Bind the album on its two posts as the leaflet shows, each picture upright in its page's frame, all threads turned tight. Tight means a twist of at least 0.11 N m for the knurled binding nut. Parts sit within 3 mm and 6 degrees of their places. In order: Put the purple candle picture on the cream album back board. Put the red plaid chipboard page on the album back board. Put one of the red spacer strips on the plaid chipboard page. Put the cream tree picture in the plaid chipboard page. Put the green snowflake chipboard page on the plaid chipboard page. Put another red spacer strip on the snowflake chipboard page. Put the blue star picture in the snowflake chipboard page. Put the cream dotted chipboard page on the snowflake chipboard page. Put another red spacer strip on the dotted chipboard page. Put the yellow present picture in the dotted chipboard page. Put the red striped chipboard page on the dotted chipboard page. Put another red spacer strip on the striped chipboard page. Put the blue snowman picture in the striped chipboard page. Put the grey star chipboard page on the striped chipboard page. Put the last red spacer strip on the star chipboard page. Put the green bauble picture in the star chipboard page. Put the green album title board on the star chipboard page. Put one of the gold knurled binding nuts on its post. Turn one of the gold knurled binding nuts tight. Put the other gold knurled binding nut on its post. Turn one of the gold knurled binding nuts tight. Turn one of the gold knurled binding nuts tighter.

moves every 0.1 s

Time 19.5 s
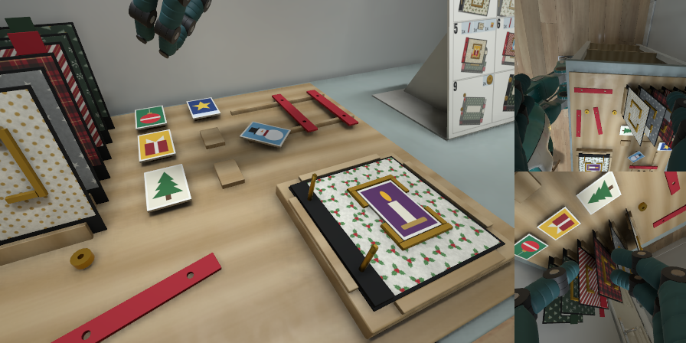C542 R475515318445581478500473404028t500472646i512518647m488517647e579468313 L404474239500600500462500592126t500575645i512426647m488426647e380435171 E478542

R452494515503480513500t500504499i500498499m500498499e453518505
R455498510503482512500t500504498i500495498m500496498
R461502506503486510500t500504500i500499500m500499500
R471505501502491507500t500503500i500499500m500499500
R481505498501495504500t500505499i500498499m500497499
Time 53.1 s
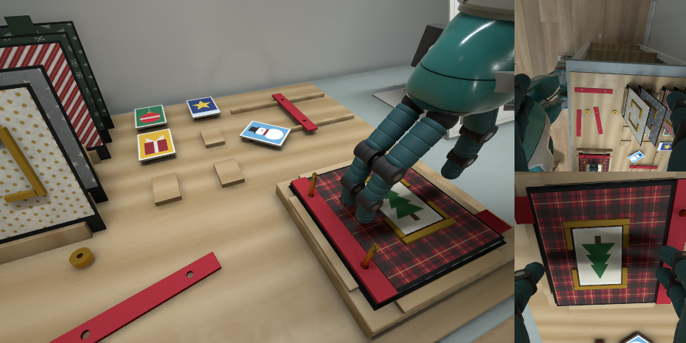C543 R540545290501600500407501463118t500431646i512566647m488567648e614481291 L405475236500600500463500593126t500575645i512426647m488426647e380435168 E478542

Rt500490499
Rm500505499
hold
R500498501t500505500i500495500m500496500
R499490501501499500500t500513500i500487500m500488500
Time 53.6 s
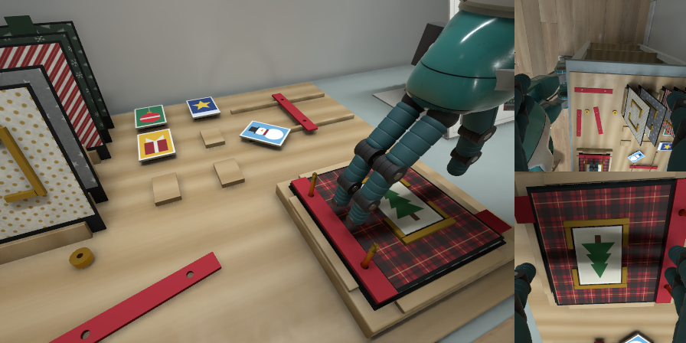C543 R540544290501600500407501463125t500429646i512570647m488571647e614481291 L405475236500600500463500593126t500575645i512426647m488426647e380436168 E478542

R497480503502497501500i500488500m500488500
R492469507503493503500t500509500i500489500m500489500
R485462511503489504500t500506500i500488500m500489500
R474466516504486506500t500505500i500488500m500489500
R465474520505483509500t500505500i500488500m500489500
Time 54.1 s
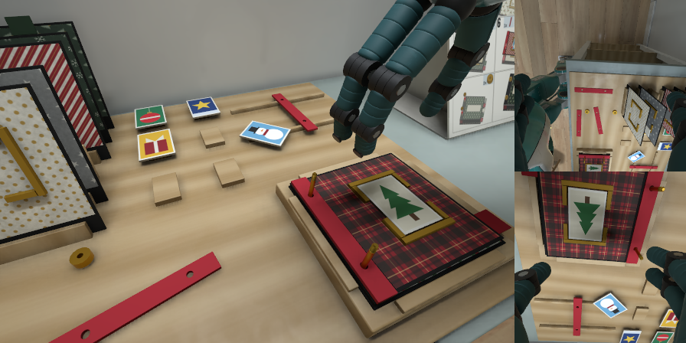C543 R531527296492599506416496446091t500443646i512550647m488552647e611474294 L405475236500600500462500593126t500575645i512426647m488426647e380436168 E478542

R459482523505482510500t500507500i500488500m500489500
R457487525505482510500t500508500i500488500m500489500
R456490526505482510500t500509500i500488500m500489500
R456491525505482511500t500509500i500488500m500488500
R456491525504482511500t500509500i500488500m500488500
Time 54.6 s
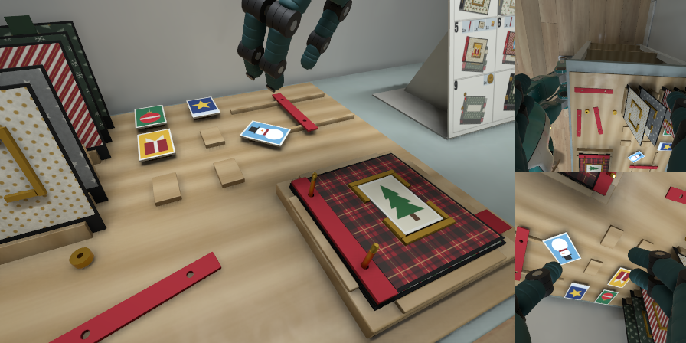C543 R507521310470595508441488420062t500455646i512533647m488535647e599477301 L405475236500600500463500593126t500575645i512426647m488426647e380435168 E478542

R456491525505482511500t500509500i500488500m500488500
R455491525505482511500t500510500i500488500m500487500
R455491525505482510500t500512500i500488500m500487500
R456492526505482510500t500512500i500494500m500492500
R456492526505482511500t500513499i500495499m500494499
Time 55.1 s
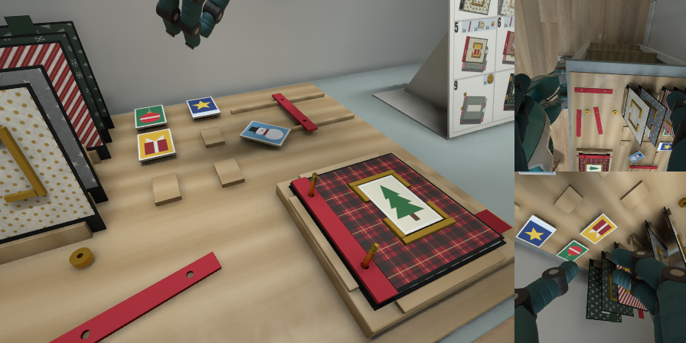C543 R482516324451587501474487404030t500471646i512518647m488519647e583481306 L405475236500600500462500593126t500575645i512426647m488426647e380436168 E478542

R456492525505482511500t500514500i500497500m500496500
R455493524505482511500t500502499i500497499m500496499
R453495523505482510500t500504498i500495498m500494498
R453497521505483510500t500502500i500499500m500499500
R456500516504485509500t500506499i500499500m500498500
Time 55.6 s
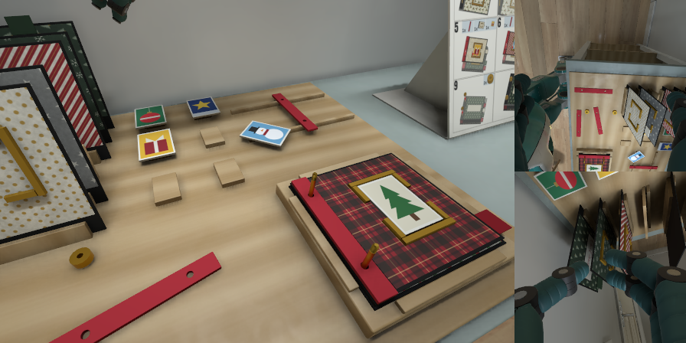C543 R456512336437576489510493401016t500481645i512514646m488513646e560484308 L405475236500600500463500593126t500575645i512426647m488426647e380435168 E478542

R462504511503488507500t500507498i500497499m500497499
R471506505502492505500t500502501i500501501m500501501
R481506501501496503500t500500501i500500501m500501500
R491504499i500503501m500503501
R497501500
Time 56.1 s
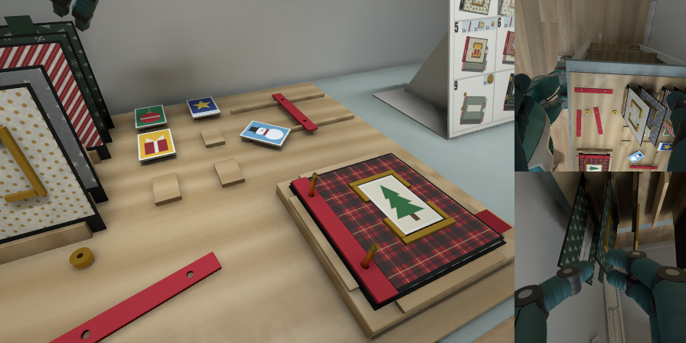C543 R445514337433572483521496402013t500484645i512514647m488514646e545484306 L405475236500600500463500593126t500575645i512426647m488426647e380435168 E478542

hold
hold
R494507498500499500500
R488513497
R485515497
R486514497
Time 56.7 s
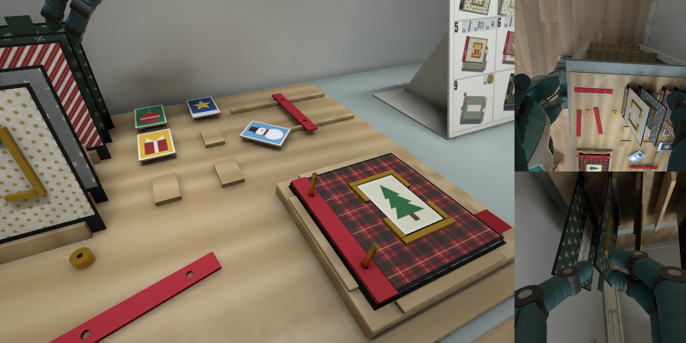C543 R440519337433572482522496402014t500484645i512515647m488515647e540485304 L405475236500600500462500593126t500575645i512426647m488426647e380436168 E478542

R488513497
R490511497499500500500
R494506498
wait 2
R500500500
Rt500503500i500496500m500496500
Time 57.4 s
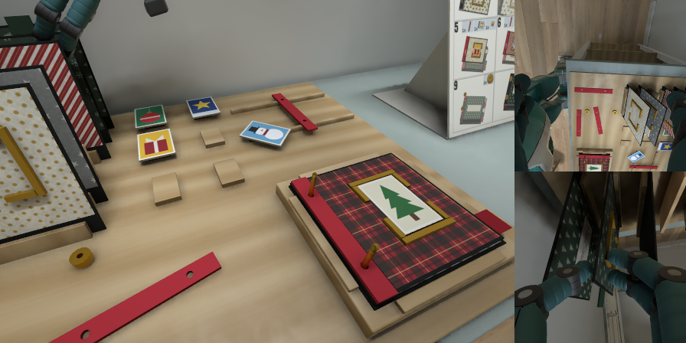C543 R436523335433572482522495403014t500484645i512515646m488515647e535486302 L405475236500600500463500593126t500575645i512426647m488426647e380435168 E478542

Rt500504500i500495500m500495500
Rt500504500i500495500m500495500
Rt500504500i500495500m500495500
Rt500504500i500495500m500495500
Rt500504500i500495500m500495500
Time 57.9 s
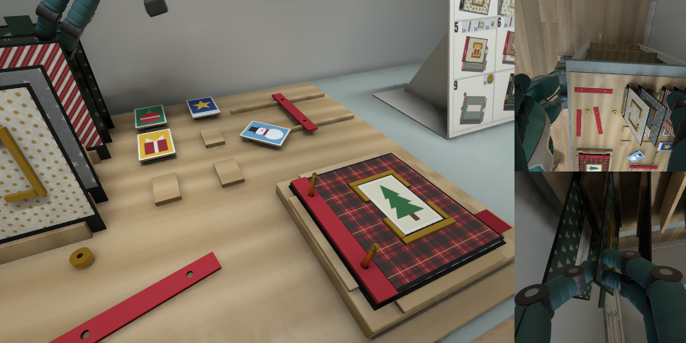C543 R436523335433572482522495402002t500490645i512508647m488508647e535486302 L405475236500600500462500593126t500575645i512426647m488426647e380435168 E478542

R500499501t500501500i500499500m500499500
R502491503t500508496i500495497m500494497
R507484506t500515492i500489494m500488494
R523483509t500520488i500485492m500484491
R538488510t500519490e539501511
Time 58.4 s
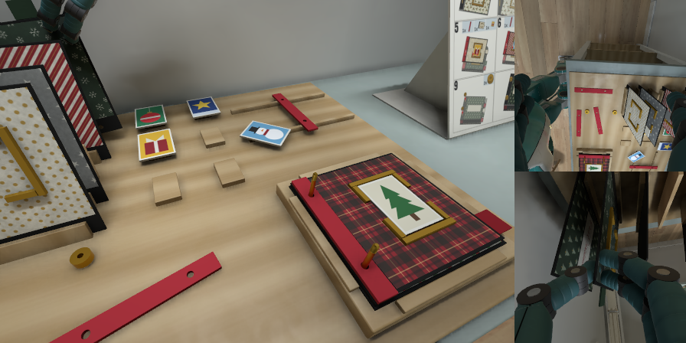C543 R440518338433572482522495402000t500492644i512506646m488506646e539484304 L405475236500600500462500593126t500575645i512426647m488426647e380436168 E478542

R549494511t500519490e548504510
R553497510500500500500m500485493e549506506
R553493510e547504503
R552489511e543500502
R551484510498501502500e541497500
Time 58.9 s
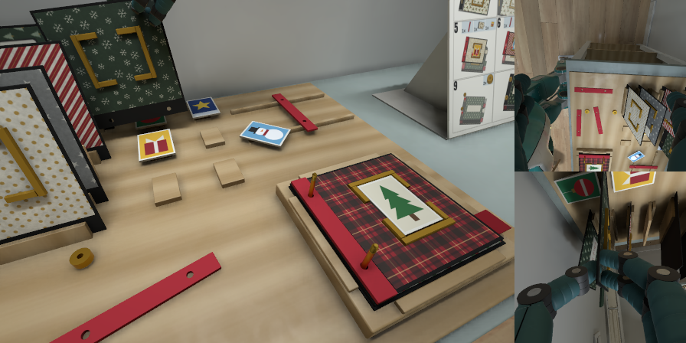C543 R468514344433572483521496402000t500493644i512506646m488506646e565486307 L405475236500600500463500593126t500575645i512426647m488426647e380436168 E478542

R549479506496503503500e542497497
R548477497492506506500e546501493
R547482487487508508500e551509487
R541486476484511511500e555515480
R533493467482512512500t500517491m500483492
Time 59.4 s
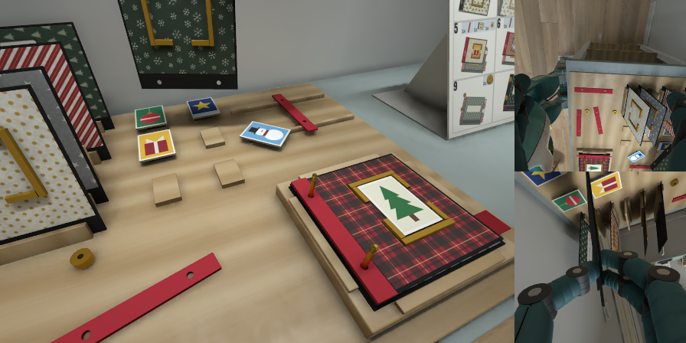C542 R492503343422560480510481402000t500493644i512506646m488506647e590488306 L404474239500600500462500592126t500575645i512426647m488426647e380435171 E478542

R529500462482513513500
R528502461482513514500
R529505462481513514500
R529507463481513513500e546516451
R531509463481513513500e543515445
